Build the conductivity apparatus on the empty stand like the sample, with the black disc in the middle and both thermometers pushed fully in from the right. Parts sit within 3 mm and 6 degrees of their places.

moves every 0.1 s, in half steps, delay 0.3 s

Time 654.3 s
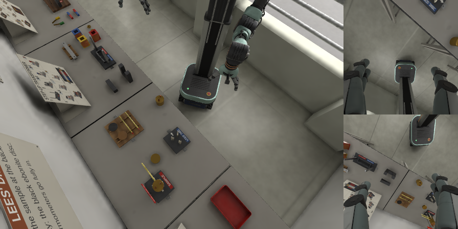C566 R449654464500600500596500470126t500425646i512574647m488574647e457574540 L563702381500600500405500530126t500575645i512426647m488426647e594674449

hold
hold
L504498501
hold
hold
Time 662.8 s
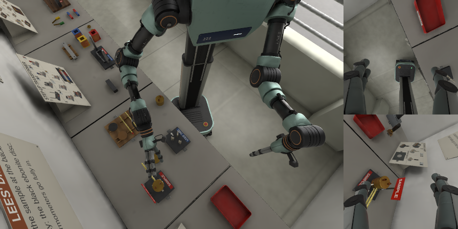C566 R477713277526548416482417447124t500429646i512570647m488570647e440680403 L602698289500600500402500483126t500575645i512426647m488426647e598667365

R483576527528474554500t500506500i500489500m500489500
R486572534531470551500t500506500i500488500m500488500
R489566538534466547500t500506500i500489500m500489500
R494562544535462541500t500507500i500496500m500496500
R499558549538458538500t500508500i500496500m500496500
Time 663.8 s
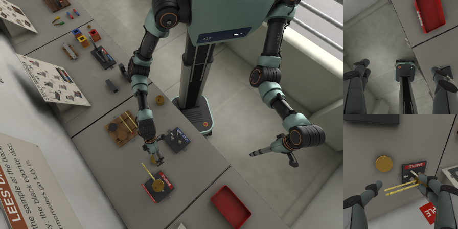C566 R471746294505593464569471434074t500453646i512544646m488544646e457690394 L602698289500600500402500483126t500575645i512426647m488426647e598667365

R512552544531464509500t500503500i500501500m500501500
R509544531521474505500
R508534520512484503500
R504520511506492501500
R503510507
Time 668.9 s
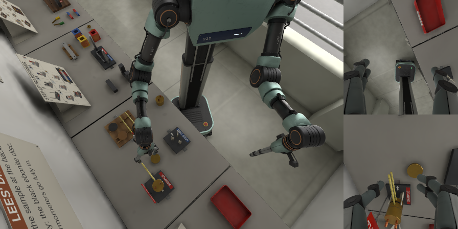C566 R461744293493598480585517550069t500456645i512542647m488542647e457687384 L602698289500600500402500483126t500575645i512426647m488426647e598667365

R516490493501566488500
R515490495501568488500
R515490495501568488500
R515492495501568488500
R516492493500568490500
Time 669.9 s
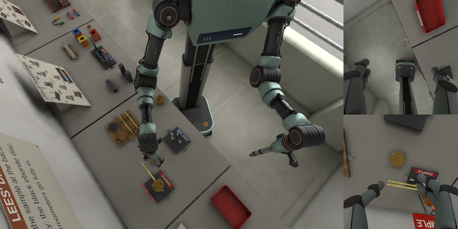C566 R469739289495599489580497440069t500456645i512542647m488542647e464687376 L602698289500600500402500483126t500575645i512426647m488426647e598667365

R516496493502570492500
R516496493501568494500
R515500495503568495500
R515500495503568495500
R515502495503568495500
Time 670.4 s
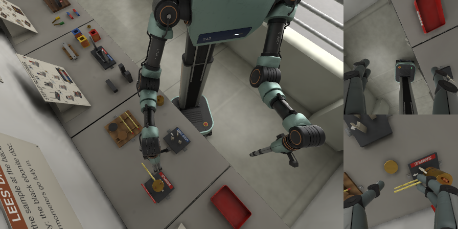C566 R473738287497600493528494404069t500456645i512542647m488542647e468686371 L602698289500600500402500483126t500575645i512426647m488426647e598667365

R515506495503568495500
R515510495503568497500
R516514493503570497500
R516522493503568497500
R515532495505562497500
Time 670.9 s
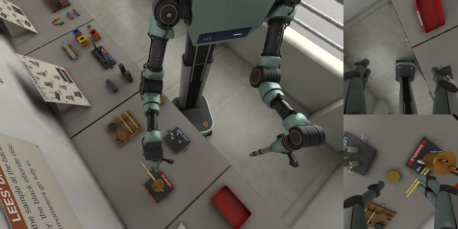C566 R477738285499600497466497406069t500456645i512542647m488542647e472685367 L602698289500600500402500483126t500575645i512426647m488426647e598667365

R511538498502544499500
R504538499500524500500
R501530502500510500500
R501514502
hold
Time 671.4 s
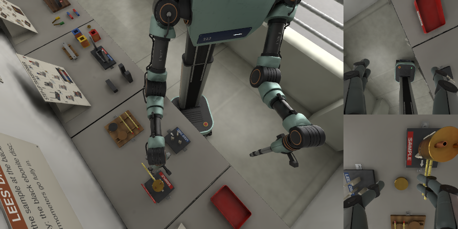C566 R480746284501600500425501434069t500456645i512542647m488542647e476684363 L602699289500600500402500483126t500575645i512426647m488426647e598667365

R500502502
hold
hold
R499490506500508500500
R495482511500518502500
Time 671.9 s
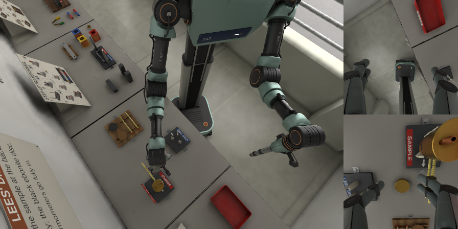C566 R480749284501600501423501436069t500456645i512542647m488542647e477684363 L602699289500600500402500483126t500575645i512426647m488426647e598667365

R485488519500536502500
R479502526500552500500
R474516531500562500500
R474528531500564500500
R474540531500564500500
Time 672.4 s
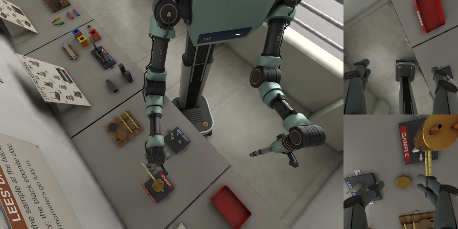C566 R478747286500600500413500451069t500456645i512542647m488542647e475685365 L602699289500600500402500483126t500575645i512426647m488426647e598667365

R477548527500560502500
R482558524500552502500
R487564520500542500500
R493562513500526500500
R496556507500512500500t500504500i500496500m500496500
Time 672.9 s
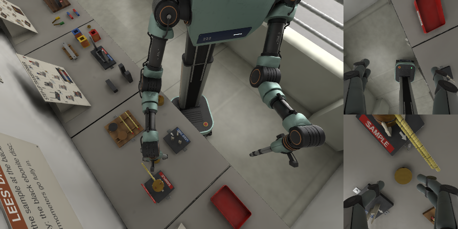C566 R471756293499600500400499505069t500456645i512542647m488542647e470687372 L602698289500600500402500483126t500575645i512426647m488426647e598667365

R499542504t500507500i500495500m500495500
R499528504t500503500i500497500m500497500
R501514502t500507500i500494500m500494500
R501508502t500504500i500496500m500496500
Rt500505500i500495500m500495500
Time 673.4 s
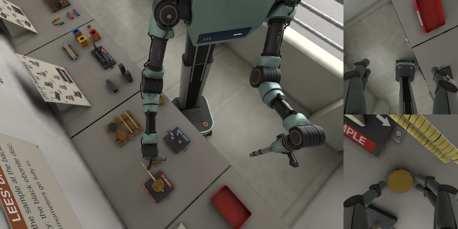C566 R470770295500600501402500521061t500461645i512539647m488539647e472687371 L602699289500600500402500483126t500575645i512426647m488426647e598667365

Rt500499500i500495500m500495500
Rt500498500i500495500m500495500
Rt500501500i500499500m500499500
Rt500514498i500493499m500493499
Rt500526493i500485496m500485496
Rt500533489i500477494m500478494
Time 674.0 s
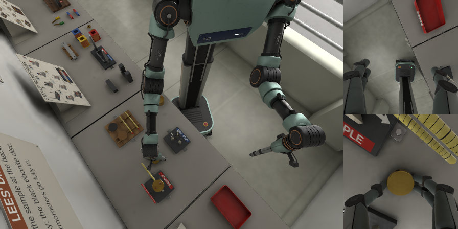C566 R470771295500600500402500521054t500462645i512533647m488533647e472687371 L602698289500600500402500483126t500575645i512426647m488426647e598667365

Rt500531490m500477494
Rt500531489i500475493m500476493
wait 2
R501486502498498500500
R503474503498490500500
R508462508500470500500
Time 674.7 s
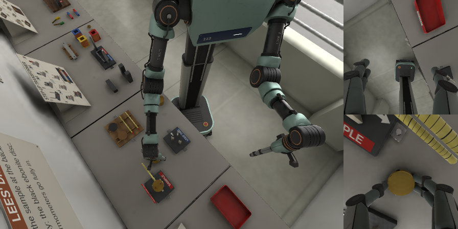C566 R470771295500600500402500521049t500466645i512533646m488532646e473687371 L602698289500600500402500483126t500575645i512426647m488426647e598667365

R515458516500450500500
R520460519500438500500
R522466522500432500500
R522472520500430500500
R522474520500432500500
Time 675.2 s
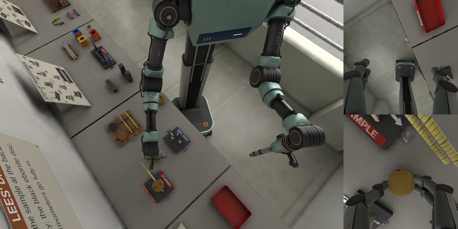C566 R471765296500600500400500501049t500466645i512533646m488532646e471689375 L602699289500600500402500483126t500575645i512426647m488426647e598667365

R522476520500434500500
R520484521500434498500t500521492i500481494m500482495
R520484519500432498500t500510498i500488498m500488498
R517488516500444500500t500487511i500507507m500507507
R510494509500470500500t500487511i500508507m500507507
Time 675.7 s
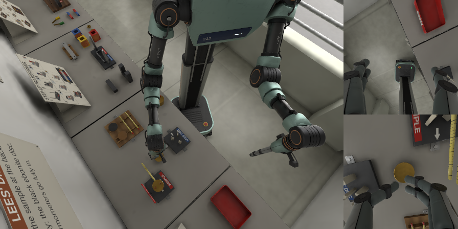C566 R477757301500600499417499444003t500492636i512512641m488513641e471691381 L602698289500600500402500483126t500575645i512426647m488426647e598667365

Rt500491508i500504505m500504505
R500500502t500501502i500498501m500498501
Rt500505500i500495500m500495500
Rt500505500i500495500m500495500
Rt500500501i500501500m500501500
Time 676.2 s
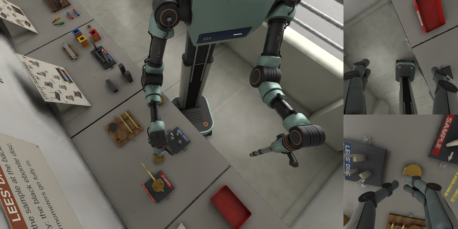C566 R480754304500600500445500417009t500487645i512513646m488513646e471692383 L602698289500600500402500483126t500575645i512426647m488426647e598667365

R503502495500502500500t500488500i500512500m500512500
R506502483500508500500t500479500i500521500m500521500
R511504462500516500500t500474499i500525500m500525500
R514508442500526500500t500475500i500525500m500525500
R518514432500530500500
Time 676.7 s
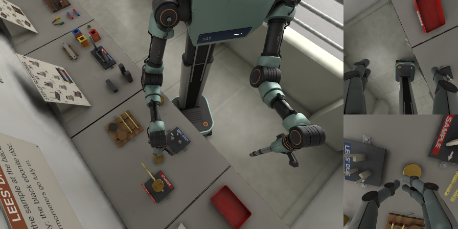C566 R480754303501600500444500417006t500488646i512511646m488511647e471692383 L602698289500600500402500483126t500575645i512426647m488426647e598667365

R518518434500530502500
R514522450500522502500
R507522471500514502500
R503520488
R502512499498502500500
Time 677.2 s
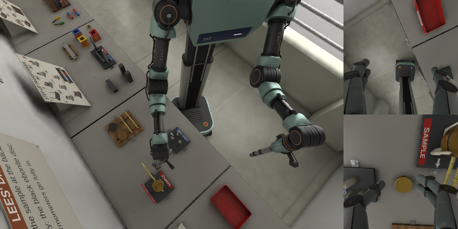C566 R483757289500600500428501431068t500457646i512542647m488542647e479687368 L602699289500600500402500483126t500575645i512426647m488426647e598667365

R501508502
hold
hold
R491502512500504500500
R481506526500510500500
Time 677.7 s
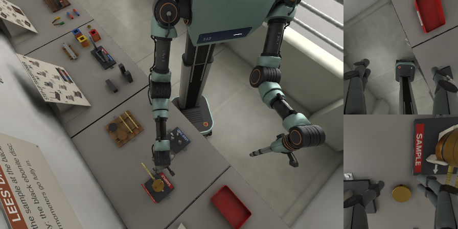C566 R484761284500600500423500436070t500456646i512543647m488543647e482684362 L602698289500600500402500483126t500575645i512426647m488426647e598667365

R468512542500518500500
R461518550500522500500
R465526545498520500500
R476532533498514500500t500504500i500496500m500496500
R488532518500508500500i500497500m500497500
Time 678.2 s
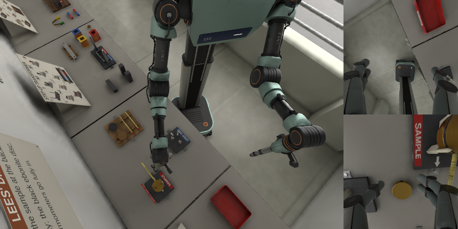C566 R481763289500600500419500441070t500456646i512543647m488543647e479687367 L602699289500600500402500483126t500575645i512426647m488426647e598667365

R499526506t500513498i500490499m500490499
R502518500t500503500i500498500m500498500
R501512502t500499500
hold
hold
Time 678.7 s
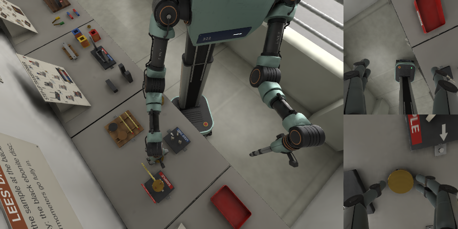C566 R475770296500600500413500451060t500461645i512539646m488539646e475689373 L602698289500600500402500483126t500575645i512426647m488426647e598667365

Rt500504500i500496500m500496500
Rt500505500i500495500m500495500
Rt500505500i500495500m500495500
Rt500499500i500495500m500495500
Rt500501500i500499500m500499500
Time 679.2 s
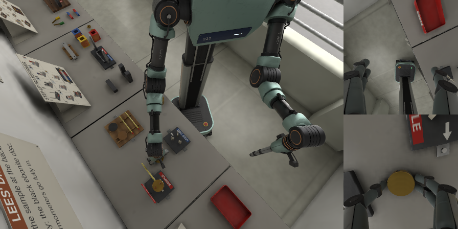C566 R475771296500600500413500451057t500463645i512537647m488537647e475689372 L602698289500600500402500483126t500575645i512426647m488426647e598667365

Rt500513497i500491498m500491498
Rt500525493i500483496m500483496
Rt500532489i500477494m500477494
Rm500477494
Rt500531490i500476494m500476494
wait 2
R501486502500496500500
R505470505500490500500
R510458511500470500500
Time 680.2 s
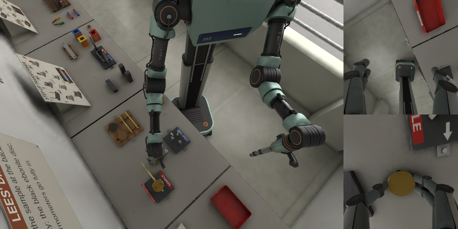C566 R475771296500600500413500451049t500467645i512533646m488533646e475689372 L602698289500600500402500483126t500575645i512426647m488426647e598667365

R516450518500448500500
R521452524500436500500
R523458524500432500500
R523468524500432500500
R522468522500430500500
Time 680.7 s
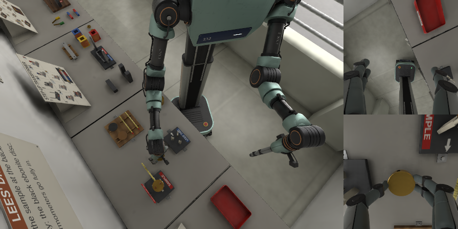C566 R477762298500600500429500429049t500467645i512533646m488534646e474690376 L602698289500600500402500483126t500575645i512426647m488426647e598667365

R522470522500432500500
R521472524500432500500
R523476524500430500500
R521476524500432500500
R521476524500432500500
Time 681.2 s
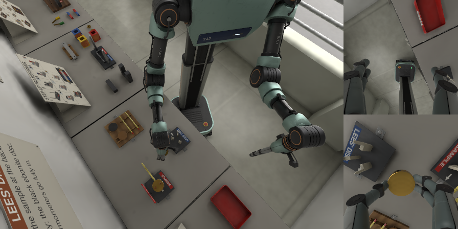C566 R484753304500600500490500400049t500467645i512533646m488534646e474693384 L602699289500600500402500483126t500575645i512426647m488426647e598667365

R521478524500432500500
R523480524500430500500
R521480524500432500500
R523482524500430500500
R523484524500432500500
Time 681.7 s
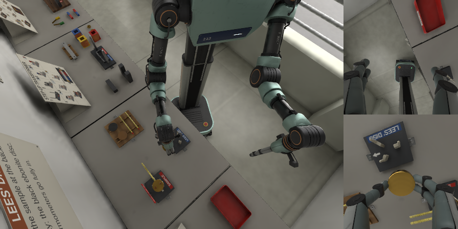C566 R489748310500600500550500413049t500467645i512533646m488534646e476695389 L602699289500600500402500483126t500575645i512426647m488426647e598667365

R522484522500432500500
R521486524500432500500
R523488524500430500500
R521490524500430500500
R521492524500430500500
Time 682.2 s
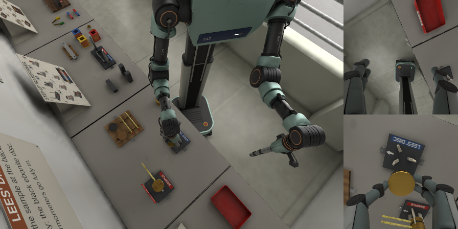C566 R494744314500600500589500454049t500467645i512533646m488534646e479696392 L602698289500600500402500483126t500575645i512426647m488426647e598667365

R521496524500430500500
R523502524500430500500
R521508524498434500500
R518520521498442500500
R513530515500456500500
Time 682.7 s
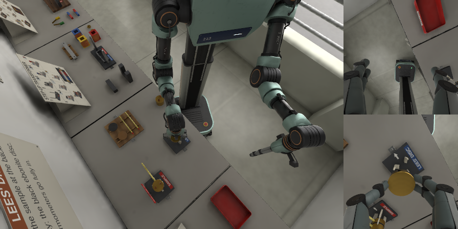C566 R501742320500600500598500521049t500467645i512533646m488534646e486698398 L602698289500600500402500483126t500575645i512426647m488426647e598667365

R508528510500476500500
R503522505
R501514502
R500508502500500500500
hold
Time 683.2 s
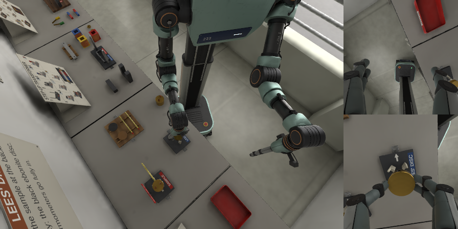C566 R504748324500600500586500551049t500467645i512533646m488534646e489698402 L602699289500600500402500483126t500575645i512426647m488426647e598667365

hold
R501498502t500529490i500475493m500475493
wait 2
R498502501
R496504501
R494506501
R496508501500502502500
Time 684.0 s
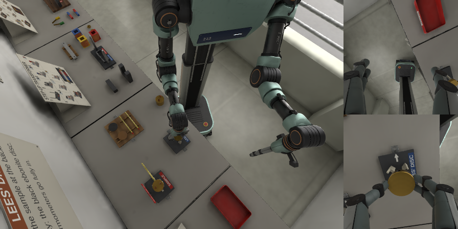C566 R504750323500600500586500551049t500467645i512533646m488533646e489698402 L602699289500600500402500483126t500575645i512426647m488426647e598667365

R498510501
R500510502
R500508502
R500510502
R500510502
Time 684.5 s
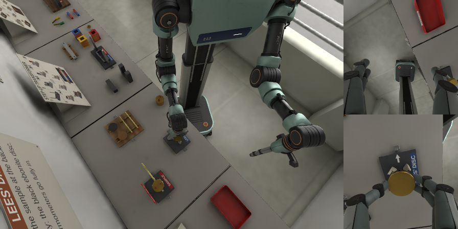C566 R502752323500600500586500551049t500467645i512533646m488533646e489698402 L602699289500600500402500483126t500575645i512426647m488426647e598667365

R501510502
R501508502
R501510502
R500510502
R500510502
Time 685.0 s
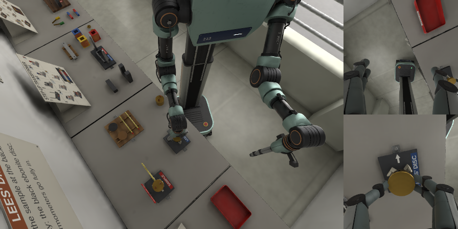C566 R502755323500600500586500551049t500467645i512533646m488533646e489698402 L602699289500600500402500483126t500575645i512426647m488426647e598667365

R500508502
R501508502
R501508502
R501508502
hold
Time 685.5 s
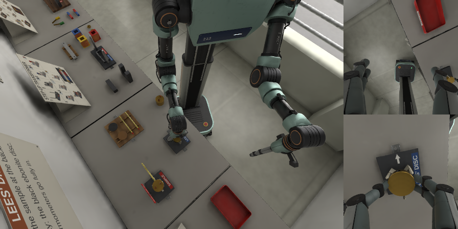C566 R502757323500600500586500551049t500467645i512533646m488533646e489698402 L602699289500600500402500483126t500575645i512426647m488426647e598667365

R501502502
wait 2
R500504502t500523494i500481496m500481496
Rt500508499i500493499m500493499
Rt500499500i500501500m500501500
Rt500498500i500502500m500502500
Rt500497500i500503500m500503500
Rt500497500i500504500m500504500
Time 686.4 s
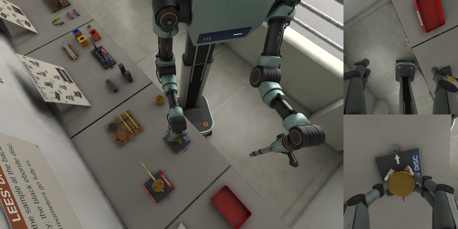C566 R502759323500600500586500551050t500466645i512533646m488534646e489698402 L602698289500600500402500483126t500575645i512426647m488426647e598667365

Rt500494500i500506500m500505500
Rt500496500i500504500
Rt500497500m500502500
hold
hold
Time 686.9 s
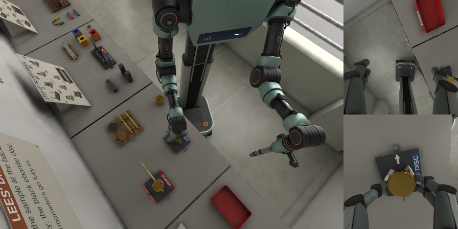C566 R502759323500600500586500551060t500461645i512538646m488538646e489698402 L602699289500600500402500483126t500575645i512426647m488426647e598667365

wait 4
R500502502
hold
hold
hold
R500484502
R500468502
R493458504500504500500
R478458507500510500500t500498500i500502500m500502500
R445464516500522500500
